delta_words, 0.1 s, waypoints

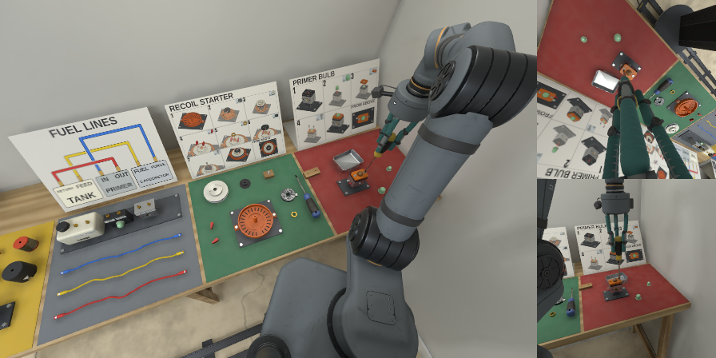R 370 532 472, 0 100 0, 18 0 -98, 33. Camera 772, 0 84 54, 100 0 0

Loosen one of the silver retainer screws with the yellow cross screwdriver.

R left 1 down 2 away 2 ccw 41 tipleft 1 close 17
